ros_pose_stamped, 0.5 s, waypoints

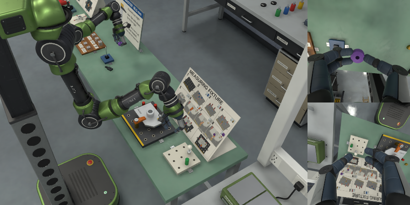R 423 -462 319, 0 0 -100, -36 93 0, 28, tips 0 -23 146, 12 22 146, -12 22 147. L 573 377 176, 0 0 -100, 5 -100 0, 21, tips 0 18 129, 12 -20 131, -12 -19 130. Base. Camera -77 -1159 1367, 35 60 -72, 86 -50 0
right_pose: {position: {x: 0.4227, y: -0.4623, z: 0.3189}, orientation: {x: -0.183, y: 0.983, z: 0.001, w: 0.001}}
right_gripper: {position: 0.0281}
right_thumb: {thumb_x: 0.0000, thumb_y: -0.0231, thumb_z: 0.1459}
right_index: {index_x: 0.0115, index_y: 0.0219, index_z: 0.1465}
right_middle: {middle_x: -0.0115, middle_y: 0.0222, middle_z: 0.1469}
left_pose: {position: {x: 0.5725, y: 0.3772, z: 0.1756}, orientation: {x: -1.000, y: -0.023, z: 0.000, w: 0.000}}
left_gripper: {position: 0.0206}
left_thumb: {thumb_x: 0.0000, thumb_y: 0.0181, thumb_z: 0.1287}
left_index: {index_x: 0.0115, index_y: -0.0201, index_z: 0.1306}
left_middle: {middle_x: -0.0115, middle_y: -0.0191, middle_z: 0.1300}
base: {forward: 0.0000, left: 0.0000, turn_left: 0.000}

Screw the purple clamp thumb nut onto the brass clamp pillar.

right_pose: {position: {x: 0.4225, y: -0.4630, z: 0.3188}, orientation: {x: -0.183, y: 0.983, z: 0.001, w: 0.001}}
right_gripper: {position: 0.0280}
right_index: {index_x: 0.0115, index_y: 0.0220, index_z: 0.1464}
right_middle: {middle_x: -0.0115, middle_y: 0.0224, middle_z: 0.1468}
left_pose: {position: {x: 0.5187, y: 0.2151, z: 0.1617}, orientation: {x: -0.997, y: -0.076, z: 0.001, w: -0.001}}
left_gripper: {position: 0.0056}
left_thumb: {thumb_x: 0.0000, thumb_y: 0.0121, thumb_z: 0.1267}
left_index: {index_x: 0.0115, index_y: -0.0126, index_z: 0.1271}
left_middle: {middle_x: -0.0115, middle_y: -0.0132, middle_z: 0.1271}
base: {forward: 0.0000, left: 0.0001, turn_left: 0.000}
